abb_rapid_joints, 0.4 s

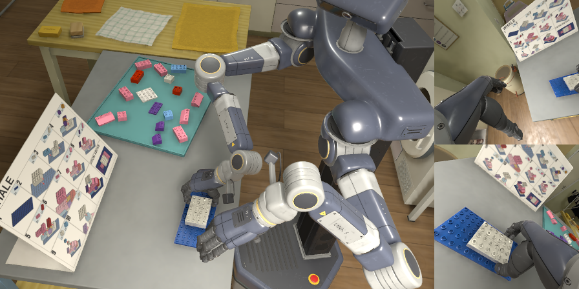R joints -19 83 -106 79 53 -93 122, 418 129 27, 1 -1 -100, 95 -32 2, 63, tips 15 7 124, 24 85 125, 6 85 125, -10 43 56, -22 41 51. L joints 90 81 -49 109 84 -96 13, 391 405 281, 0 0 -100, -100 0 0, 96, tips 15 12 123, 21 -106 124, 4 -106 125, -13 -107 122, -28 -104 102. Torso joints 548. Base. Camera 508 794 1034, -13 -66 -74, -99 13 5
T_ROB_R: MoveAbsJ [-19.3,83.1,-105.9,78.7,53.4,-93.1,122.5], vmax, fine, tool0;
T_ROB_R: g_MoveTo 63.1;
T_ROB_R: Set_thumb [14.8,7.2,123.8];
T_ROB_R: Set_index [23.6,85.3,125.0];
T_ROB_R: Set_middle [6.0,85.3,124.7];
T_ROB_R: Set_ring [-10.0,43.4,55.8];
T_ROB_R: Set_little [-21.8,41.5,51.0];
T_ROB_L: MoveAbsJ [89.5,81.2,-48.5,108.5,84.4,-96.2,13.1], vmax, fine, tool0;
T_ROB_L: g_MoveTo 96.0;
T_ROB_L: Set_thumb [15.1,12.0,123.1];
T_ROB_L: Set_index [21.1,-105.7,124.2];
T_ROB_L: Set_middle [4.0,-106.2,125.3];
T_ROB_L: Set_ring [-12.5,-106.9,121.5];
T_ROB_L: Set_little [-28.1,-104.4,102.2];
Set_torso [548.5];
Set_base [0.0,0.0,0.0];

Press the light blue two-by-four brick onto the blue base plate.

T_ROB_R: MoveAbsJ [-17.8,85.3,-103.6,81.4,54.8,-96.1,122.0], vmax, fine, tool0;
T_ROB_R: g_MoveTo 73.2;
T_ROB_R: Set_thumb [14.7,1.7,123.9];
T_ROB_R: Set_index [23.6,91.3,125.1];
T_ROB_R: Set_middle [6.0,90.5,124.8];
T_ROB_R: Set_ring [-9.9,41.1,62.1];
T_ROB_R: Set_little [-20.9,39.3,56.2];
T_ROB_L: MoveAbsJ [89.5,81.2,-48.5,108.6,84.4,-96.2,13.1], vmax, fine, tool0;
